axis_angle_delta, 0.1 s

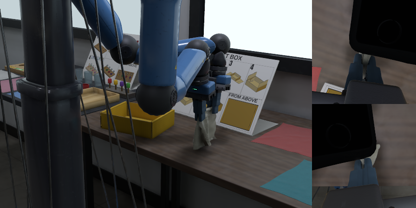R 363 -124 121, 16 3 -99, 16 -99 0, 3. L 450 -111 122, -14 -3 -99, -15 99 -1, 10. Base. Camera -687 -894 553, 70 65 -29, 68 -73 1

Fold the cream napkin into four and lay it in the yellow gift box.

right position: 0.1 0.0 1.4; rotation: -0.11 0.00 0.99 8.4; gripper: 0.5
left position: -0.1 1.3 1.3; rotation: -0.05 0.04 1.00 8.4; gripper: 0.8
base: 0.0 0.0 0.0
